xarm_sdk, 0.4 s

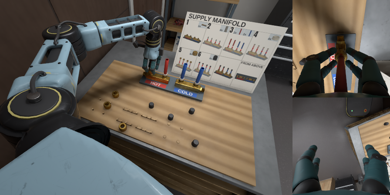R 447 -320 360, 0 0 -100, 0 100 0, 112, tips 19 -66 131, 19 66 131, -19 66 131, -19 -66 131. L 511 401 91, 0 -1 -100, 94 34 0, 20, tips 19 18 131, 19 -18 131, -19 -19 131, -19 18 131. Base. Head 44 53. Camera 107 52 560, 43 42 -80, 69 -72 0
right.set_servo_cartesian([446.8, -319.9, 360.2, -179.9, -0.1, 180.0])
right.set_gripper_position(850)
right.move_thumb(18.6, -65.9, 131.1)
right.move_index(18.6, 65.8, 131.2)
right.move_middle(-18.6, 65.8, 131.2)
right.move_ring(-18.6, -65.8, 131.2)
left.set_servo_cartesian([511.1, 400.7, 90.8, 179.9, 0.5, 109.7])
left.set_gripper_position(155)
left.move_thumb(18.6, 18.3, 131.2)
left.move_index(18.6, -18.3, 131.0)
left.move_middle(-18.6, -18.6, 131.4)
left.move_ring(-18.6, 18.5, 131.3)
base.move(0.0, 0.0, 0.0)
head.move(43.7, 52.8)

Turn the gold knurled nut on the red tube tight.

right.set_servo_cartesian([446.9, -319.8, 360.1, -179.9, -0.1, 180.0])
right.move_thumb(18.6, -65.8, 131.2)
right.move_index(18.6, 65.7, 131.2)
right.move_middle(-18.6, 65.7, 131.2)
right.move_ring(-18.6, -65.7, 131.2)
left.set_servo_cartesian([511.1, 400.6, 90.4, 179.9, 0.1, 170.6])
left.set_gripper_position(156)
left.move_thumb(18.5, 18.3, 131.2)
left.move_index(18.6, -18.4, 131.0)
left.move_middle(-18.6, -18.3, 131.3)
left.move_ring(-18.6, 18.5, 131.2)
base.move(0.0, 0.1, 0.0)
